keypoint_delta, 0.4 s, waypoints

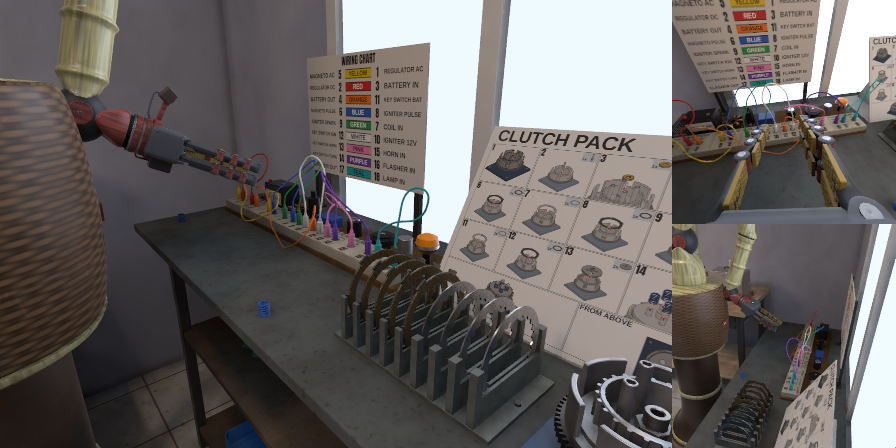R -184 144 788, 79 41 45, 49 0 -87, 50. Camera 330, -1 31 95, 100 3 0

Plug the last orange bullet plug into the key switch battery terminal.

R499499501502499500502499500
